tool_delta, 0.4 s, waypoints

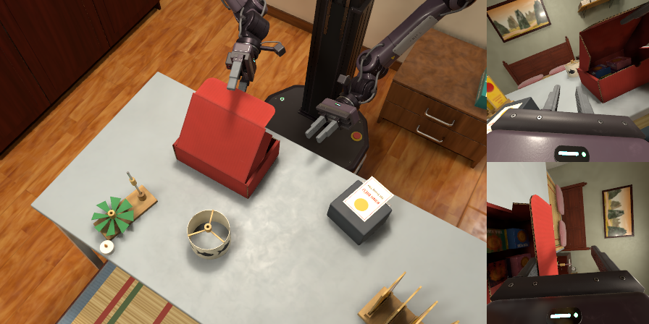R -41 963 755, -24 20 -95, -11 -98 -17, 91. L 174 1093 714, -70 5 -72, -63 42 65, 30. Base. Camera 1205, -2 87 50, 100 2 0

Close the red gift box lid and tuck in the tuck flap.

R499500500500500500499 L548565554522492452500 B500500500
